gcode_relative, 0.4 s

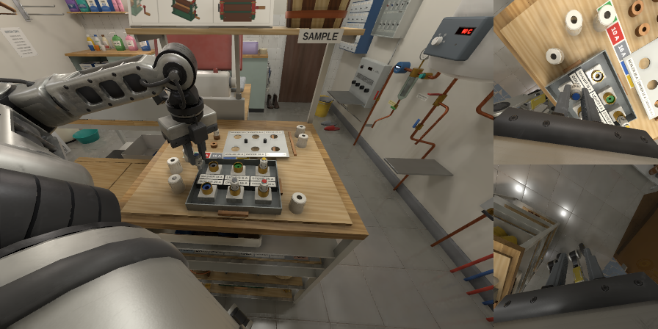R 405 -276 145, 0 0 -100, -24 -97 0, 32. L 291 357 131, 3 10 -99, 98 -18 1, 20. Base. Head 38 41. Camera 106 51 399, 59 46 -66, 61 -79 0

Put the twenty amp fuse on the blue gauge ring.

T2 G91 G1 X-13.9 Y-30.6 Z-23.7 A0.0 B0.0 C0.0 S0.4
